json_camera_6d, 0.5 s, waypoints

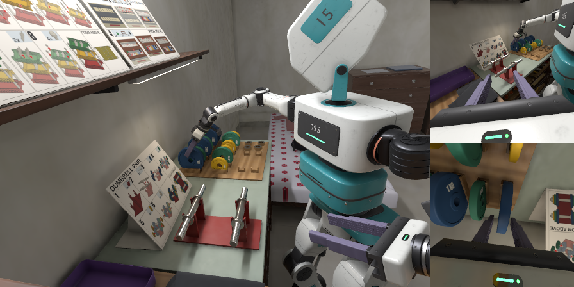R -143 48 1359, -46 74 48, -26 41 -88, 48. L 242 186 547, -56 4 83, 78 -32 54, 64. Base. Camera 695, -10 -91 -40
{"right": {"position": [-0.143, 0.048, 1.359], "rotation": [0.846, 0.534, -0.007, -0.263, 0.406, -0.875], "gripper": 0.048}, "left": {"position": [0.242, 0.186, 0.547], "rotation": [-0.285, -0.946, -0.152, 0.779, -0.321, 0.539], "gripper": 0.064}, "base": [0.000, 0.000, 0.000]}

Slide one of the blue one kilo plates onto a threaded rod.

{"right": {"position": [-0.143, 0.043, 1.357], "rotation": [0.845, 0.535, -0.006, -0.263, 0.406, -0.875], "gripper": 0.009}, "left": {"position": [0.242, 0.186, 0.547], "rotation": [-0.285, -0.946, -0.151, 0.779, -0.321, 0.539], "gripper": 0.064}, "base": [0.000, 0.000, 0.000]}
